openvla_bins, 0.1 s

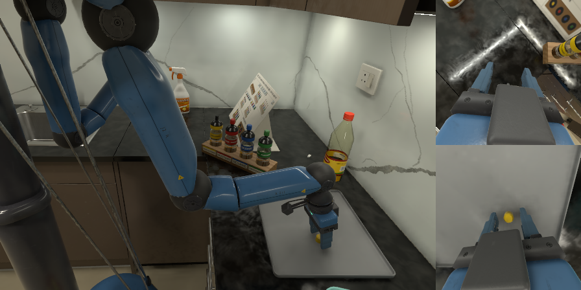R 299 266 776, 21 83 51, 18 48 -86, 49. L -250 -169 1181, 40 50 77, 70 37 -61, 64. Base. Camera 616, 5 -88 -48

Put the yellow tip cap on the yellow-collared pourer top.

128 128 128 128 128 128 43 128 128 128 128 128 128 174 128 128 128
